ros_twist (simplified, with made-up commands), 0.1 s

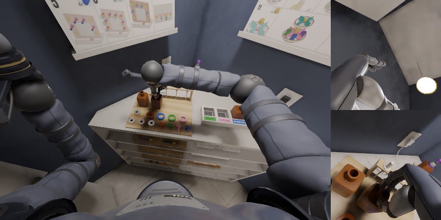R 561 23 984, 0 0 -100, 99 -17 0, 17, tips 16 28 124, 24 61 125, 6 61 125, -10 40 61, -21 40 55. L 344 219 1435, 32 -63 70, 20 -68 -71, 96, tips 15 12 123, 21 -106 124, 4 -106 125, -13 -107 122, -28 -104 102. Camera 126 -3 1394, 62 -3 -78, -4 -100 0

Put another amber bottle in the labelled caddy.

right_twist: {linear: {x: -0.030, y: -0.134, z: 0.074}, angular: {x: 0.00, y: 0.00, z: 0.00}}
right_gripper: {position: 0.002}
right_thumb: {thumb_x: 0.000, thumb_y: 0.000, thumb_z: 0.000}
right_index: {index_x: 0.000, index_y: 0.000, index_z: 0.000}
right_middle: {middle_x: 0.000, middle_y: 0.000, middle_z: 0.000}
right_ring: {ring_x: 0.000, ring_y: 0.009, ring_z: -0.014}
right_little: {little_x: -0.003, little_y: 0.010, little_z: -0.012}
left_twist: {linear: {x: 0.000, y: 0.000, z: 0.000}, angular: {x: 0.00, y: 0.00, z: 0.00}}
left_gripper: {position: 0.096}
left_thumb: {thumb_x: 0.000, thumb_y: 0.000, thumb_z: 0.000}
left_index: {index_x: 0.000, index_y: 0.000, index_z: 0.000}
left_middle: {middle_x: 0.000, middle_y: 0.000, middle_z: 0.000}
left_ring: {ring_x: 0.000, ring_y: 0.000, ring_z: 0.000}
left_little: {little_x: 0.000, little_y: 0.000, little_z: 0.000}
